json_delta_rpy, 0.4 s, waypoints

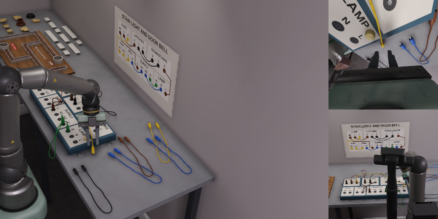R 366 -27 62, -15 -38 -91, 93 -36 0, 25. Base. Camera -151 -1177 1168, 49 64 -59, 83 -55 9

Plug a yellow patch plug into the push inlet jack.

{"arm": {"position": {"x": -0.1, "y": 2.7, "z": -30.9}, "rotation": {"roll": 0.3, "pitch": 0.0, "yaw": 0.5}}, "base": {"forward": 0.0, "left": -0.1, "turn_left": 0.0}}
